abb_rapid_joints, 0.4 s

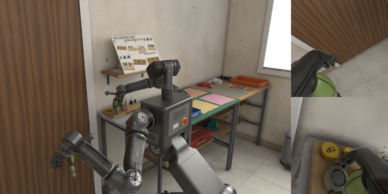R joints 103 23 -105 88 -117 82 -78, 592 -107 49, 6 5 -100, 85 -52 3, 49, tips 15 12 124, 24 77 126, 6 77 125, -11 42 56, -22 42 51. L joints -48 42 94 114 90 -98 -24, 156 569 64, 0 0 -100, -100 0 0, 96, tips 15 12 123, 21 -106 124, 4 -106 125, -13 -107 122, -28 -104 102. Torso joints 264. Base. Camera -716 1004 711, 63 -71 -31, -75 -67 0
T_ROB_R: MoveAbsJ [102.7,23.0,-104.9,88.2,-116.9,81.9,-78.3], vmax, fine, tool0;
T_ROB_R: g_MoveTo 49.4;
T_ROB_R: Set_thumb [14.8,12.2,124.2];
T_ROB_R: Set_index [23.8,76.6,125.5];
T_ROB_R: Set_middle [6.2,76.5,125.1];
T_ROB_R: Set_ring [-10.5,42.3,55.9];
T_ROB_R: Set_little [-22.2,42.0,50.7];
T_ROB_L: MoveAbsJ [-48.2,41.7,94.1,114.0,89.7,-98.1,-24.4], vmax, fine, tool0;
T_ROB_L: g_MoveTo 96.0;
T_ROB_L: Set_thumb [15.0,12.0,123.1];
T_ROB_L: Set_index [21.1,-105.6,124.2];
T_ROB_L: Set_middle [4.0,-106.2,125.3];
T_ROB_L: Set_ring [-12.6,-106.9,121.5];
T_ROB_L: Set_little [-28.1,-104.4,102.2];
Set_torso [263.6];
Set_base [0.0,0.0,0.0];

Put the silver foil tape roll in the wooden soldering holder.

T_ROB_R: MoveAbsJ [102.3,23.0,-105.2,88.4,-117.3,81.6,-77.9], vmax, fine, tool0;
T_ROB_R: g_MoveTo 51.7;
T_ROB_R: Set_thumb [14.9,10.1,124.2];
T_ROB_R: Set_index [23.8,78.7,125.6];
T_ROB_R: Set_middle [6.2,78.6,125.1];
T_ROB_R: Set_ring [-10.3,42.2,56.1];
T_ROB_R: Set_little [-21.8,42.0,50.6];
